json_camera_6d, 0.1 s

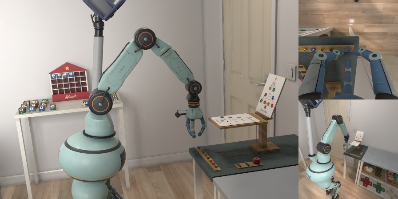R 239 180 1838, 6 97 23, 34 -24 91, 28, tips 0 -22 147, 19 11 146, -19 11 146. Base. Camera 1517, -7 -97 -24
{"arm": {"position": [0.239, 0.180, 1.838], "rotation": [-0.936, -0.022, 0.350, 0.345, -0.238, 0.908], "gripper": 0.028, "thumb": [0.000, -0.022, 0.147], "index": [0.019, 0.011, 0.146], "middle": [-0.019, 0.011, 0.146]}, "base": [0.000, 0.000, 0.000]}

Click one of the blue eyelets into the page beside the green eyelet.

{"arm": {"position": [0.256, 0.214, 1.849], "rotation": [-0.936, -0.020, 0.351, 0.346, -0.241, 0.907], "gripper": 0.028, "thumb": [0.000, -0.022, 0.147], "index": [0.019, 0.011, 0.146], "middle": [-0.019, 0.011, 0.146]}, "base": [0.000, 0.000, 0.000]}
